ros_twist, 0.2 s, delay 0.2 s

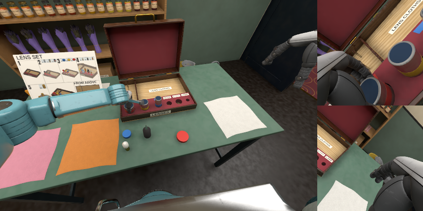R 382 -420 371, 0 0 -100, 100 0 0, 96, tips 15 -12 123, 21 106 124, 4 106 125. L 567 86 70, 1 4 -100, -100 0 0, 47, tips 14 -16 124, 21 -77 125, 4 -78 126. Base. Head -8 50. Camera 124 -11 585, 64 -9 -77, -14 -99 0

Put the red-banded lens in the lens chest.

right_twist: {linear: {x: 0.000, y: 0.000, z: 0.000}, angular: {x: 0.00, y: 0.00, z: 0.00}}
right_gripper: {position: 0.096}
right_thumb: {thumb_x: 0.000, thumb_y: 0.000, thumb_z: 0.000}
right_index: {index_x: 0.000, index_y: 0.000, index_z: 0.000}
right_middle: {middle_x: 0.000, middle_y: 0.000, middle_z: 0.000}
left_twist: {linear: {x: -0.001, y: -0.004, z: -0.016}, angular: {x: 0.00, y: 0.00, z: 0.00}}
left_gripper: {position: 0.032}
left_thumb: {thumb_x: 0.000, thumb_y: 0.000, thumb_z: 0.000}
left_index: {index_x: 0.000, index_y: 0.000, index_z: 0.000}
left_middle: {middle_x: 0.000, middle_y: 0.000, middle_z: 0.000}
cmd_vel: {linear: {x: 0.000, y: 0.000}, angular: {z: 0.00}}
head: {pan: 0.00, tilt: 0.00}
